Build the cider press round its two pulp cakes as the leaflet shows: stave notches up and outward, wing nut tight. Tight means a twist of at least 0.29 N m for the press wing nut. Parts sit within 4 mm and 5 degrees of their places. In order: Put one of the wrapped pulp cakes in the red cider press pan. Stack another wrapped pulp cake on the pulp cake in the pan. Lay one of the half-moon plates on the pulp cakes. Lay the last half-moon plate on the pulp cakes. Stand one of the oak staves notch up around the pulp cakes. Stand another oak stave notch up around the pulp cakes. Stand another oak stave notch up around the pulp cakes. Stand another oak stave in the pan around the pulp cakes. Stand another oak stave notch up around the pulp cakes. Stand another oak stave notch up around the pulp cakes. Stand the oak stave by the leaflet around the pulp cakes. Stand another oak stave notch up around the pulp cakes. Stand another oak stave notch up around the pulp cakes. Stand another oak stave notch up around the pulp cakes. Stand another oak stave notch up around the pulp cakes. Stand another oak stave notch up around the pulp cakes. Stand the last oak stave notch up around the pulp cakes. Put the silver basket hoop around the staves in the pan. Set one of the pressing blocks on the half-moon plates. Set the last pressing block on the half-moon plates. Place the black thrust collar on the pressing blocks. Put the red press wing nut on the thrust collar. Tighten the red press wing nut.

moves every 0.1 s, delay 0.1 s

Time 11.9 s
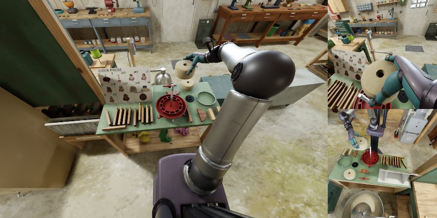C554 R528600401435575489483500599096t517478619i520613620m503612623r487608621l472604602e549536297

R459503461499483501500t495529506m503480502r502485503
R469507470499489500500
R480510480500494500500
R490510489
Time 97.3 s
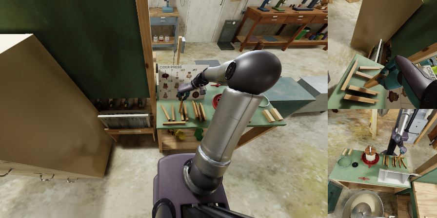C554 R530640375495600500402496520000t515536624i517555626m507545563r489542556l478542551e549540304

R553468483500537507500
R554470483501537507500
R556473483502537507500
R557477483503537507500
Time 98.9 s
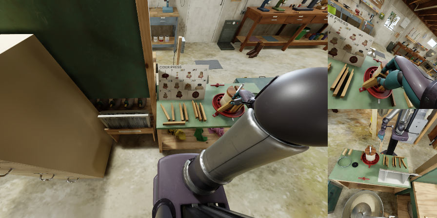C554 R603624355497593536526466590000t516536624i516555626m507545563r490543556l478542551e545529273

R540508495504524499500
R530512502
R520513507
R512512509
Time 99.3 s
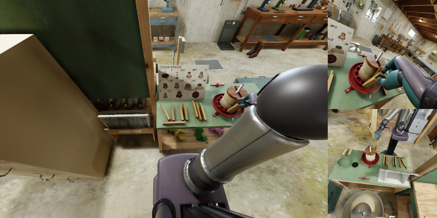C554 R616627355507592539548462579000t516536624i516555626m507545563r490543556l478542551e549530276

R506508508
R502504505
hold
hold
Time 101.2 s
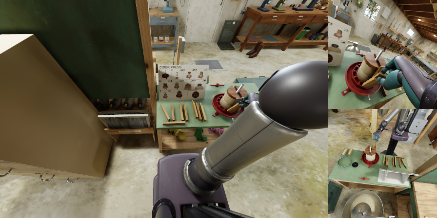C554 R618629358506591541547462579000t516536624i516555626m507545563r490543556l478542551e554532281

R507509511
R503507505501497502500
R500505500
R501503492
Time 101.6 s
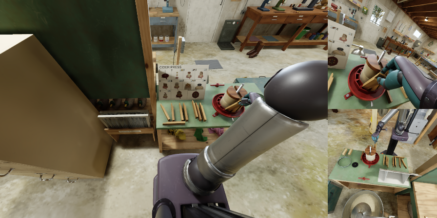C554 R620632361497590543543462582000t516536624i516555626m507545563r490543556l478542551e559534285

R503501488499500501500
R503499496493501501500
R501496509487501501500
R499496522482502500500
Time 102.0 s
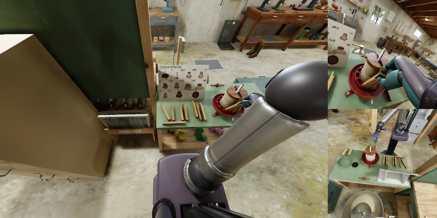C554 R621633360496591540543465583000t516536624i516555626m507545563r490543556l478542551e558534285

R498497529481502500500
R500499531482502499500
R501501531484502499500
R501501523489501499500
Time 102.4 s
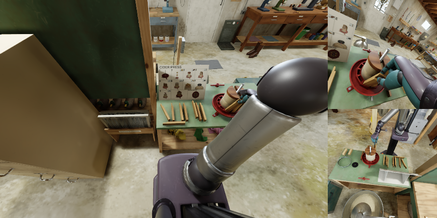C554 R620633366496597523544481587000t516536624i516555626m507545563r490543556l478542551e556534288

hold
hold
hold
hold
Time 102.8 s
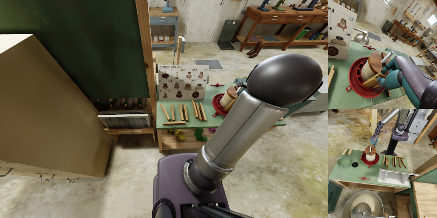C554 R621633372497599514545489589000t516536624i516555626m507545563r490543556l478542551e555536293

hold
R499499499
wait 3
R500501506496500499500
R501503512493501499500t501507498i501493498
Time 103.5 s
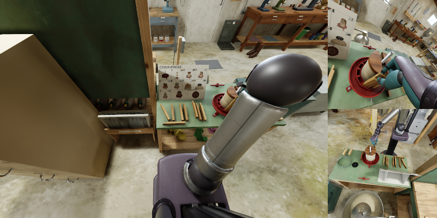C554 R620633372497599514545489589000t516536624i516555626m507545563r490543556l478542551e555536293

R501505513493500499500t500502499i500498499
R501504508t500499500i500501500
R500502502498500500500t500497500i500503500
Rt500496500i500504500
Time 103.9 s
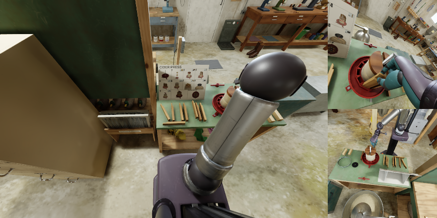C554 R621635375498600507545495589001t516534624i516557626m507545563r490543556l478542551e554538298

hold
Rt500499500i499504500m500499504r500499504l501499503
R500500499l500499503
Rm500499508r500498507l501498506
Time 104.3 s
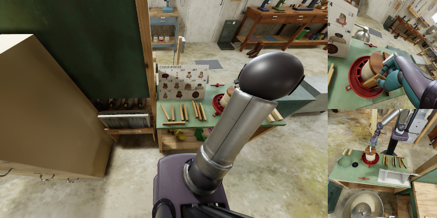C554 R621635375498600507545495589006t516531624i516561626m507544565r490542558l478541552e554538299

Rm500500505r500500504l500499504
Rm500500504r500501503l500500503
R500499498m500500502r500500502l500500502
Rt499500500m499500502
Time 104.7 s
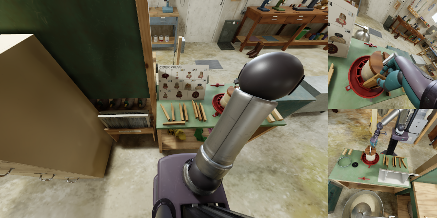C554 R621635375498600507545495589006t515532624i515562626m506544572r490541564l478540558e554538299

Rm499500502
Rm500500502r500499501l501500501
Rm500500502
Rr500499501
Rr500500501l500499501
R499497499r500500501
R499491499
R500482499
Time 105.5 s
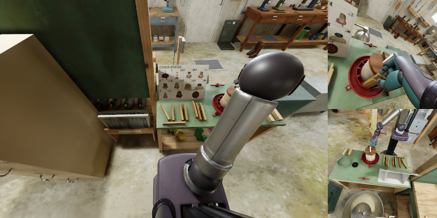C554 R621634375498600507545495589006t515532624i515562626m506543574r490540566l478539560e554538299

R500472498
R500468498
R499469499
R500476499
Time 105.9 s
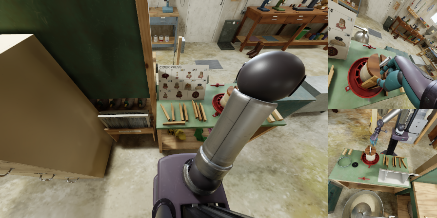C554 R621625375498600507545495589006t515532624i515562626m506543574r490540566l478539560e550536296

R500485499
hold
hold
hold
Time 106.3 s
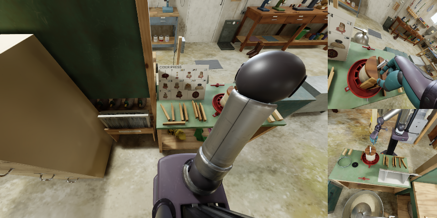C554 R621622375498600507545495589006t515532624i515562626m506543574r490540566l478539560e549536295

hold
B501497500
B503489500
B506478500
B510466500
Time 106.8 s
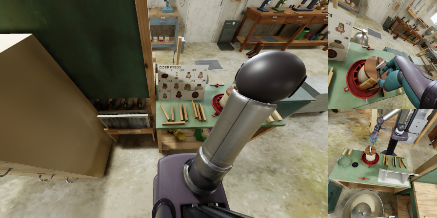C554 R621621375498600507545495589006t515532624i515562626m506543574r490540566l478539560e549535295

B514455500
B516447500
B518440501
B519436501
